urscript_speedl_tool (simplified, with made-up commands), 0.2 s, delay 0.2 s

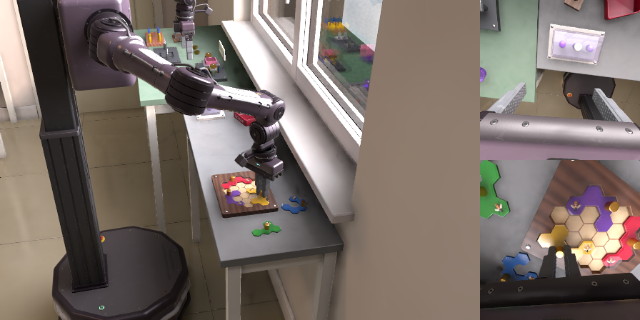R 73 901 1239, 0 100 0, -73 0 68, 12. L -194 702 1860, 0 100 0, 25 0 -97, 110. Base. Camera 936, 0 54 84, 100 -1 0

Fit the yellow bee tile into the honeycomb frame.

right: speedl(in_tool([0.000, -0.004, 0.004, 0.00, 0.00, 0.00]), a=5)
right: rq_move(204)
left: speedl(in_tool([0.000, 0.000, 0.000, 0.00, 0.00, 0.00]), a=5)
left: rq_move(0)
set_base([0.000, 0.000, 0.00])
